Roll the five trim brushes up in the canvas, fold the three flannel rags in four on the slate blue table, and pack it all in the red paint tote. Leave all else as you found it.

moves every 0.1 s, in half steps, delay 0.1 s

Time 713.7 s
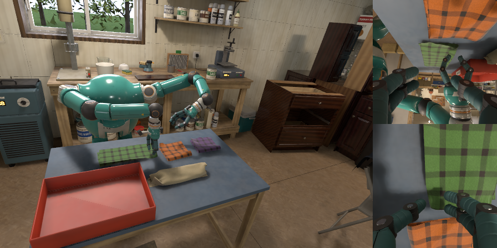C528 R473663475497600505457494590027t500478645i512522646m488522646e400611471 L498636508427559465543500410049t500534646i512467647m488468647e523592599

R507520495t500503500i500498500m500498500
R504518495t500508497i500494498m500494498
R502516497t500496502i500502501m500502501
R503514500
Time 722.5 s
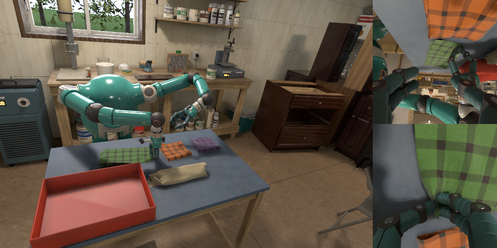C528 R477671470497600508463492593000t500494640i512509643m488510643e404616474 L498636508427559465543500410049t500534646i512467647m488468647e523593599

Ri500497500
R501502496502500501500t500501501m500497500
R502502494t500503499i500496499m500495499
R502504494t500508497i500492497m500492497
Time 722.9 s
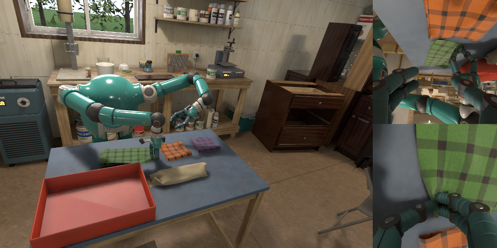C528 R477671469497600508463491593000t500493641i512509644m488510644e405615475 L498636508427559465543500410049t500534646i512467647m488468647e523593599

Rt500510495i500490496m500489496
R502504497t500513494i500488496m500488495
R502504494i500488495m500487495
Rt500513493i500487495
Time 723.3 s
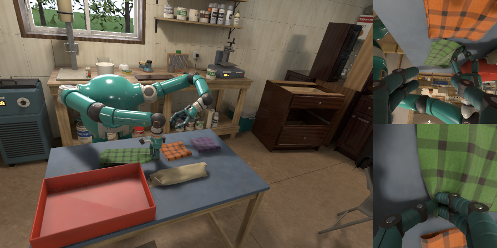C528 R477671468496600508463491593000t500494641i512508644m488508644e406615476 L498636508427559465543500410049t500534646i512467647m488468647e523593599

R501504498500500500500t500514493m500487495
hold
Ri500487494m500486494
Ri500486494
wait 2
R500500500t500515492 L500500497t500501500i500499500m500499500
R500492500 Lt500502500i500498500m500498500
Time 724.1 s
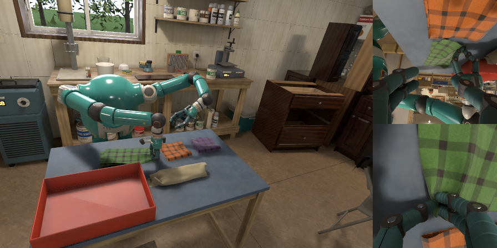C528 R477671468496600508463491593000t500494642i512508645m488508645e406615477 L498636508427559465543500410049t500534646i512467647m488468647e523593599

R500480500 L499502494
R499470502 L498502493t500502500i500498500m500497500
R499468502501500498500i500486494m500487494 L498502493t500502500m500498500
R498468503500498497500 L498504493499500502500t500502500i500498500m500498500
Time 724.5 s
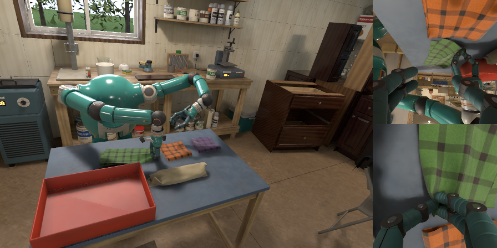C528 R477667468496600508463491593000t500495642i512507645m488507645e406613477 L498637506427559465543500410053t500535645i512466647m488466647e524593598

R496470505499498494500 L496504492
R497470508501498493500t500515492m500486494e478480480 L496504492
R494472511500498490500 L496502492499500502500
R493470512500496490500 L497502495t500501500i500499500m500499500
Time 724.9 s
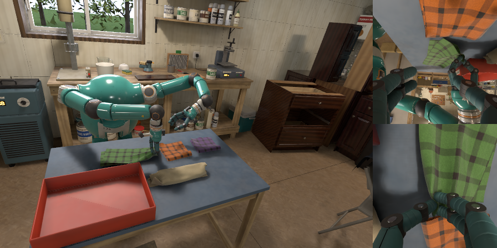C528 R477660469500600508462492592000t500495642i512507645m488507645e403610474 L498637505427559465543500410056t500537645i512464647m488464647e524595597

R493470512500496490500t500516491i500486493 L497502495
R492472514499498492500 L497504495499500502500t500501500i500499500m500499500
R490474515499498492500m500486493 L496504492t500501500m500499500
R492472514499498492500 L496504492t500501500i500499500m500499500
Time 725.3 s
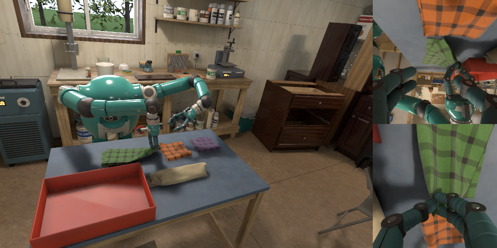C528 R475654472507599508459496591000t500495642i512507645m488506645e397607468 L497638503426557465543500410057t500538645i512463646m488464647e525597596

R492472514500496490500 L496504492499500502500t500501500m500499500
R492472514500496490500 L496504492
R491472511502498491500 L498504493500500503500
R493472509503500492500 L498504493
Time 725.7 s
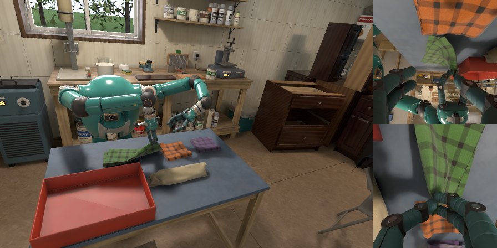C528 R473648475514599508457499590000t500495642i512507645m488506645e392605465 L496639502425556464543500410059t500538645i512463646m488463647e526598595

R493472509505500491500 L496504492
R493470509506500489500 L495504491499500502500
R493470509506498489500 L496504492
R493472509505500491500 L497504490
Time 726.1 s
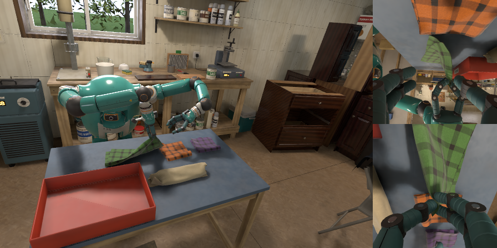C528 R472641477521597511457500590000t500495642i512507645m488506645e388603462 L495639500425555464543500410059t500539645i512463646m488463647e527600593

R493472509505500491500 L497504490
R493472509503500490500 L496504492499500502500
R493470509504500488500 L496504492
R493470509506500489500 L496504492499500502500
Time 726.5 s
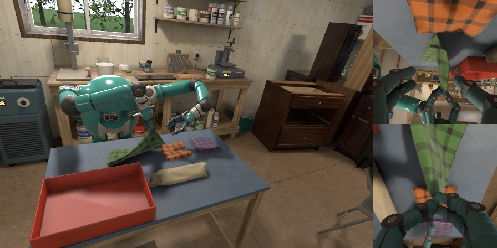C528 R470634480529595514457500590000t500495642i512507645m488506645e383602459 L494640498424554464543500410059t500539645i512463646m488463647e528602592

R492470507506500489500 L496504489
R494472508505500491500e481492492 L496504489
R495476506503500492500e482492494 L496504492499500502500
R496484505504500495500e488496496 L498504496
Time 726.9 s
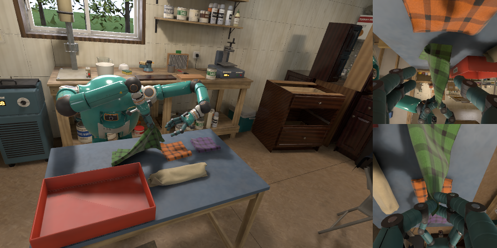C528 R469628481536592517457500590000t500495642i512507645m488506645e380602458 L494641496424554464543500410059t500539645i512463646m488463647e528604590

R499494502 L498504499
R500498500
hold
hold
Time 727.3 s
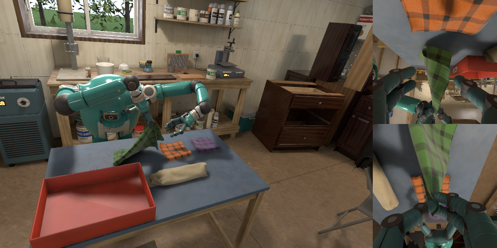C528 R469626482538591519457499590000t500495642i512507645m488506645e379601457 L493642495423553464543500410059t500539645i512463646m488463647e529604590

hold
hold
hold
hold
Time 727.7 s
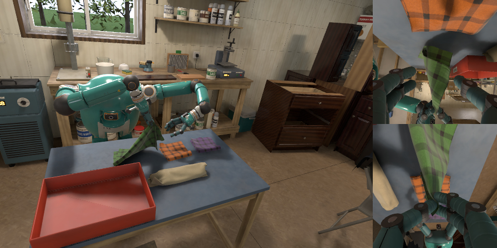C528 R468626482538591519457499590000t500495642i512507645m488506645e379601457 L493642495424553464543500410059t500539645i512463646m488463647e529604590

R500500500498500499500
hold
hold
hold
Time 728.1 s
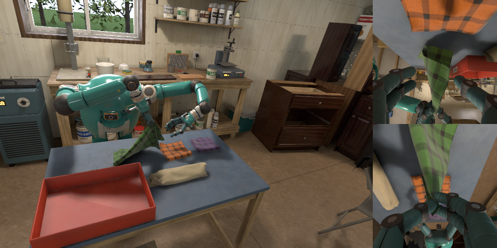C528 R468626482538591518457500590000t500495642i512507645m488506645e379601457 L493642495424553464543500410059t500539645i512463646m488463647e529604590

hold
hold
hold
hold
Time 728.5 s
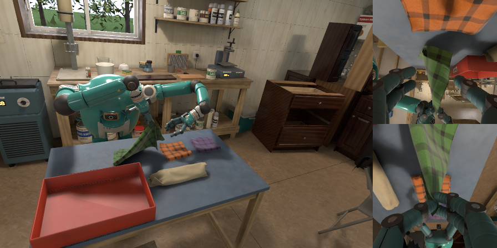C528 R468626482538591518457500590000t500495642i512507645m488506645e379601457 L493642495424553464543500410059t500539645i512463646m488463647e529604590

hold
hold
hold
hold
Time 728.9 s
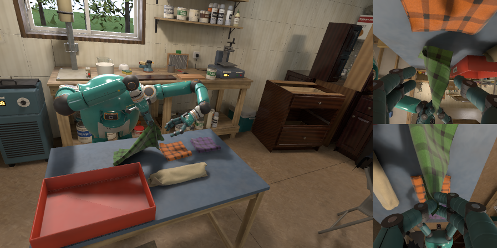C528 R469626482538591518457500590000t500495642i512507645m488506645e379601457 L493642495424553464543500410059t500539645i512463646m488463647e529604590

hold
hold
hold
R500498500
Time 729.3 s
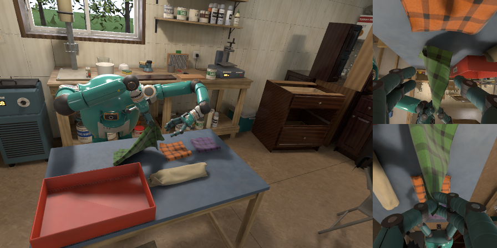C528 R469626482538591518457500590000t500495642i512507645m488506645e379601457 L493642495424553464543500410059t500539645i512463646m488463647e529604590

R496492499501500498500 L500496500
R488482499 L498494499500500503500
R481472495501500496500 L497490500499498504500
R478466495501500493500 L496488502499500504500
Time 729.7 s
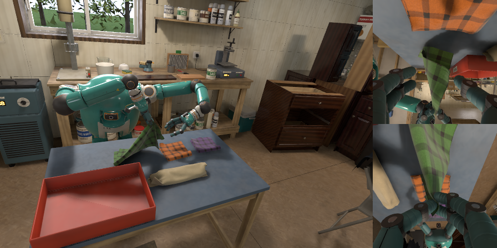C528 R467624482539590518457500590000t500495642i512507645m488506645e378600457 L493641495423553464543500410059t500539645i512463646m488463647e529604590

R477462494501498493500 L496488502498500503500
R478462495502498494500 L496488499496500505500
R478460495502500494500 L496488499498500506500
R478460495501500496500 L496488499498500506500
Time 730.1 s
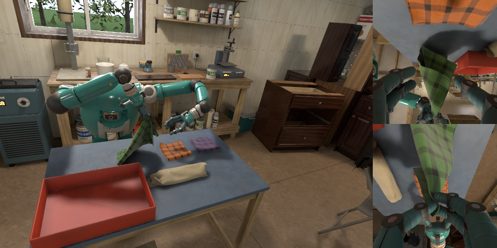C528 R463616480543588519456502590000t500495642i512507645m488506645e373598455 L492638495422549462543500410059t500539645i512463646m488463647e528603591

R478460495501500496500 L494488501498500506500
R479460494501500493500e477484497 L494488501
R479460494501500493500e474484497 L494486501498500503500
R478460495502500494500e478486498 L494486501496500505500
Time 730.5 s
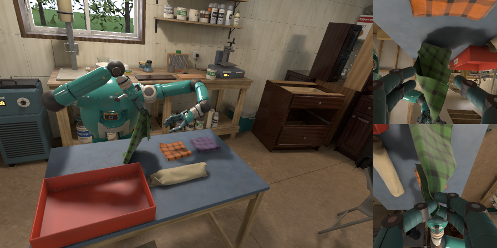C528 R458608479547586520457503590000t500495642i512507645m488506645e368595454 L491636495420546462543500410059t500539645i512463646m488463647e528602591

R478462495502500494500e481490498 L494488501497500508500
R478460495503500492500e478486498 L493488499497500508500
R478460493503498492500e478488498 L491486498498500506500
R478460493502498494500 L491486498498500506500
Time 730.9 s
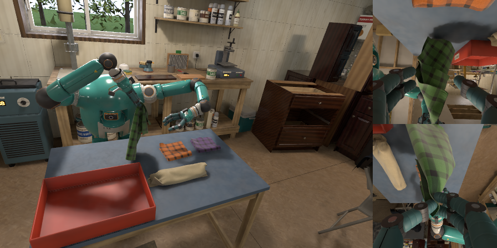C528 R454599478552583521457504590000t500495642i512507645m488506645e363593454 L490633495418541461543500410059t500539645i512463646m488463647e528602591

R477460494502500494500 L491486498498500506500
R478460495503500492500 L491488498498500506500
R478460495503500492500 L490486500495500506500
R479460494502500494500 L488486499495500506500
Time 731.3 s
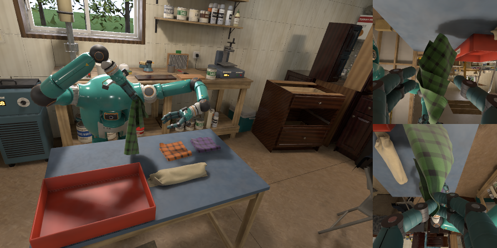C528 R449590477556580523457504590000t500495642i512507645m488506645e359590454 L488630495416537460543501410059t500539645i512463646m488463647e528601592

R482458496501500493500 L488488499498500506500
R485460496502500491500 L488488499498500506500
R487458497503500492500 L491488498498500506500
R488458499503500492500 L490490497497500508500
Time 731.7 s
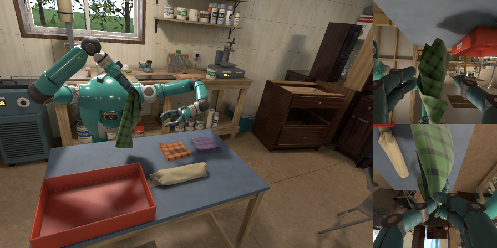C528 R445581476560576524457505590000t500495642i512507645m488506645e357588454 L485627495415532459543500410059t500539645i512463646m488463647e528601592

R491458498503498492500 L488492499497500508500
R493458499503498492500 L488492499497500508500
R494458501503500492500e495478509 L487490497498500506500
R494456501502500491500 L487490497498500506500
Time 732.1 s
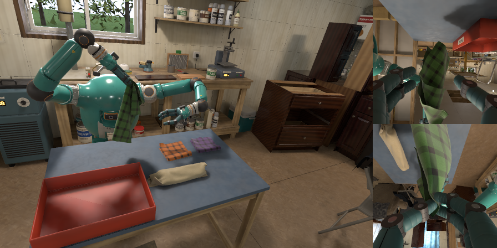C528 R443571476564572527456505590000t500495642i512507645m488506645e356584456 L483624494413526458543500410059t500539645i512463646m488463647e528601592

R493456499502500491500 L487492497497500508500
R494456501503500492500 L487492497497500508500
R494456501503500492500 L485494496497500508500
R494456501502500491500 L485494496495500506500
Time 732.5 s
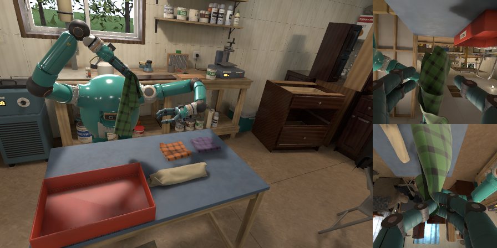C528 R442562475568568528457506590000t500495642i512507645m488506645e356581457 L480623494412522458543501410059t500539645i512463646m488463647e528602592

R496456499502500491500 L485494496495500506500
R497456500502498494500 L485494496498500506500
R499464502502498494500 L487496497498500506500
R500474503501500496500 L491496498
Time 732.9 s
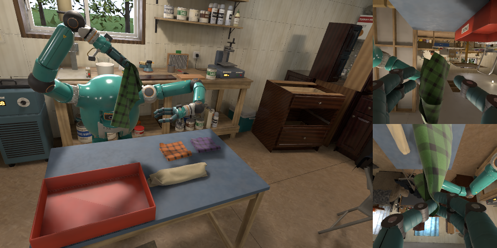C528 R441551476572563530456507590000t500495642i512507645m488506645e358576460 L476621492411516458543500410059t500539645i512463646m488463647e528603591

R500486500
hold
hold
hold
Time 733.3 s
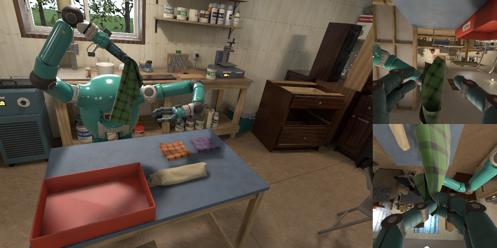C528 R441549476573562530457507590000t500495642i512507645m488506645e358575461 L475621492411515457543500410059t500539645i512463646m488463647e528603591

hold
hold
hold
hold
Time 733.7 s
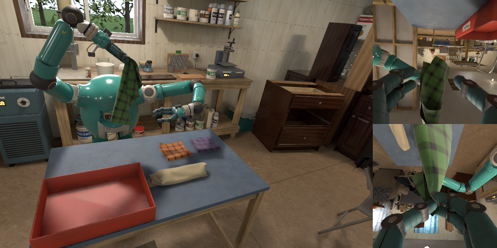C528 R441549476573562530457507590000t500495642i512507645m488506645e358575461 L475621492411515457543500410059t500539645i512463646m488463647e528603591

hold
hold
hold
hold
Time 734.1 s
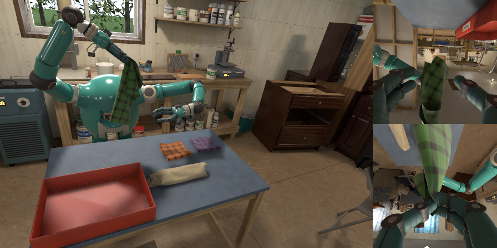C528 R441549476573562530457507590000t500495642i512507645m488506645e358575461 L475621492411515457543500410059t500539645i512463646m488463647e528603591

hold
hold
hold
hold
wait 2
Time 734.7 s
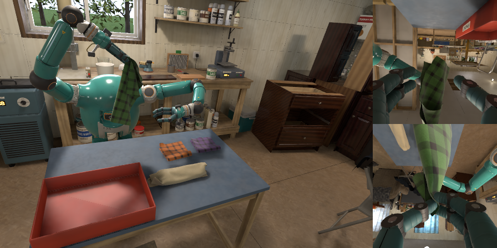C528 R441549476573562530457507590000t500495642i512507645m488506645e358575461 L475621492411515457543500410059t500539645i512463646m488463647e528603591

hold
hold
R500506497500496500500 L504492498501502498500
R500514497499492502500 L508482496502506497500t500499500i500501500m500501500
R499522494498486506500 L512472494502510494500
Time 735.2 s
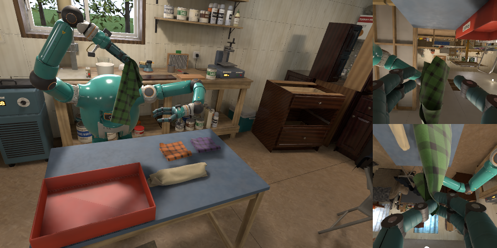C528 R441549476572562531456507589000t500495642i512507645m488506645e358576460 L476620492411515458543500410059t500539645i512463646m488463647e528603591

R499526494497482508500 L513464493502512491500i500501500
R499528494497480508500 L515460491502512491500t500496500i500503500m500503500
R499528494497480508500 L513462490503514492500t500498500m500502500e507514459
R499528494497482508500 L511464489505514491500t500494499i500505499m500505499
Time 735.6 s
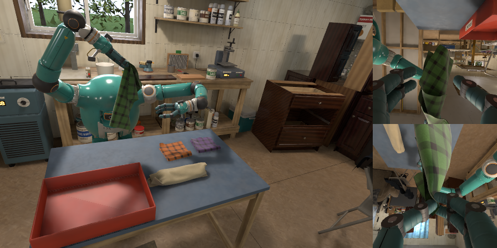C528 R440555475565566538445507583000t500495642i512507645m488506645e361578460 L479613491408521466535499406056t500537645i512464646m488464647e530607585

R499528494495482506500 L509464489503514490500t500499500i500502500m500502500
R499528494497482508500 L509466489502514491500t500496500i500503500m500503500
R499526494497482508500 L507466488503514492500t500500501i500500501m500500501
R499528494496480505500e512504501 L506468487503512492500t500496500i500503500m500503500
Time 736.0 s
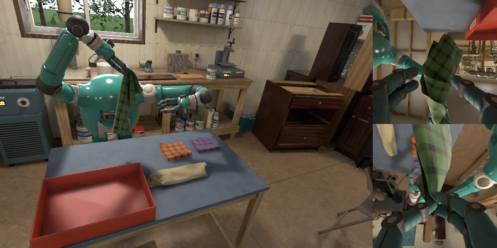C528 R440561474556570544434506575000t500495642i512506645m488506645e365580460 L481605489407528476525500403049t500533645i512467646m488467646e531609574

R499528494495480503500e507504501 L504470485502512491500t500499500i500500501m500501500
R499526494493482505500e508500503 L501470486500512490500t500496499i500503499m500503499
R501526496493482505500e509496505 L500470484500512490500t500499500i500501500m500501500
R501526496495480503500e508500503 L500472484502512491500t500497500i500503500m500503500
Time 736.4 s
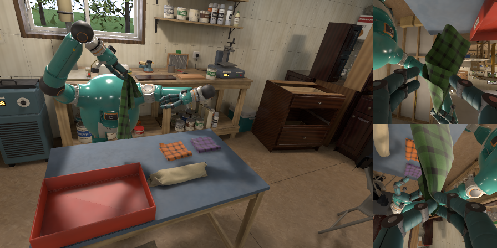C528 R440567472547574549424506564000t500495642i512506645m488506645e367580460 L482598487407534485515500401045t500531645i512469647m488469646e530609562

R499524494495480503500 L498472483501514493500t500499500
R499526494493482505500 L495472483501512493500t500495499i500504499m500503499
R501526496493482505500 L494476482502512491500t500499500i500502500m500502500
R501524496495482503500 L494474482500512490500t500496500i500503500m500503500
